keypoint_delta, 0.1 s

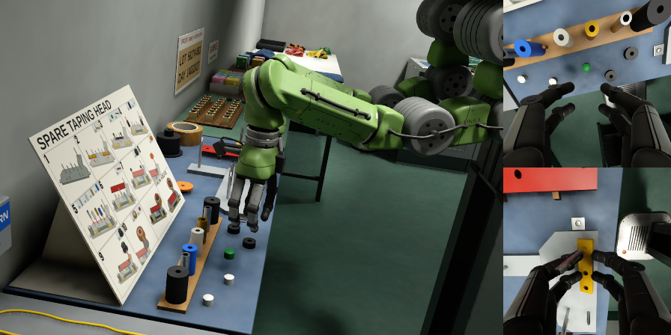R 90 475 1307, -3 100 -2, 99 3 -12, 11, tips 18 -13 145, 18 14 145, -18 14 145, -18 -16 146. L 53 427 863, 0 100 0, 37 0 93, 38, tips 18 27 147, 18 -27 147, -18 -27 147, -18 27 147. Base. Camera 525, 5 35 93, 99 -13 0

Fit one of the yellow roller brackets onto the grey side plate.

R500503500511500500490499502t500509496i500492497m500489496r500516493 L500500500502500504499500496t500501500i500500500m500500500r500500500
